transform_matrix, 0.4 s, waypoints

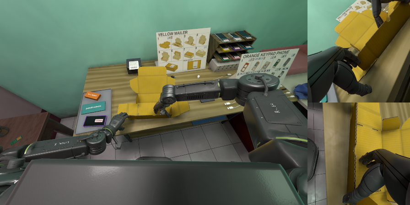R 405 -47 36, -22 -36 -91, 49 76 -42, 81, tips 13 -7 103, 18 89 104, 4 91 105, -10 90 103, -23 87 86. L 346 171 40, 33 -12 -94, -88 31 -35, 55, tips 13 -5 105, 17 -73 105, 4 -73 105, -10 -74 102, -24 -75 92. Base. Head 1 57. Camera 122 3 608, 54 1 -84, 1 -100 0
right matrix: -0.842 0.491 -0.222 0.405 0.539 0.761 -0.360 -0.047 -0.008 -0.423 -0.906 0.036; gripper: 0.081; thumb: 0.013 -0.007 0.103; index: 0.018 0.089 0.104; middle: 0.004 0.091 0.105; ring: -0.010 0.090 0.103; little: -0.023 0.087 0.086
left matrix: -0.330 -0.883 0.334 0.346 -0.944 0.308 -0.119 0.171 0.003 -0.354 -0.935 0.040; gripper: 0.055; thumb: 0.013 -0.005 0.105; index: 0.017 -0.073 0.105; middle: 0.004 -0.073 0.105; ring: -0.010 -0.074 0.102; little: -0.024 -0.075 0.092
base: 0.000 0.000 0.000
head: 0.015 0.997

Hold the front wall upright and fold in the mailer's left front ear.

right matrix: -0.843 0.482 -0.239 0.402 0.538 0.755 -0.375 -0.049 -0.001 -0.445 -0.896 0.031; thumb: 0.012 -0.006 0.103; middle: 0.005 0.085 0.107
left matrix: -0.330 -0.921 0.207 0.396 -0.944 0.322 -0.074 0.133 0.002 -0.220 -0.976 0.030; ring: -0.011 -0.074 0.102
head: 0.013 0.997
